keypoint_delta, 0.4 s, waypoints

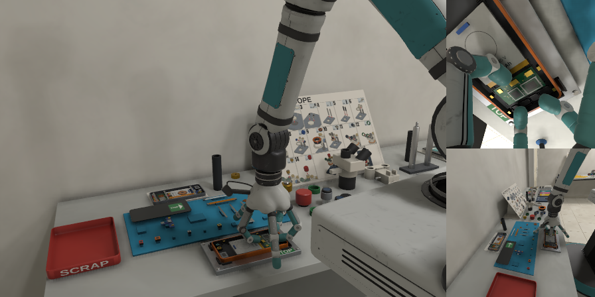R 89 481 780, 0 100 0, 94 0 34, 43, tips 0 -29 132, 111 -36 131, 18 24 132, -17 24 132, -111 -36 131. Base. Camera 501, -1 31 95, 100 4 0

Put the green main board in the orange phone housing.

R500497500494500497507500502t500496502i502499498m503504503r497505503l498500499 B500500500
